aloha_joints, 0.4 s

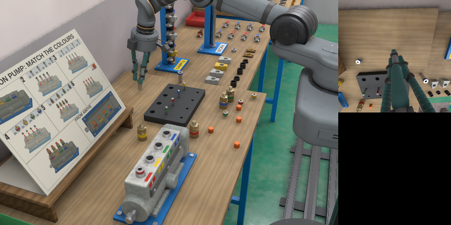R joints 30 -15 69 49 -11 61 -73, 737 -198 826, 18 3 -98, 62 -78 9, 21. Torso joints 750. Base. Camera 182 950 1512, 30 -78 -56, -94 -34 -3
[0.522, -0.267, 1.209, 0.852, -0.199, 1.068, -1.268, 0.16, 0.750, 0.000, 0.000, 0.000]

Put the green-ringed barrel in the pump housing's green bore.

[0.591, -0.473, 0.921, 1.248, -0.176, 0.952, -1.155, 0.12, 0.750, 0.000, 0.000, 0.000]
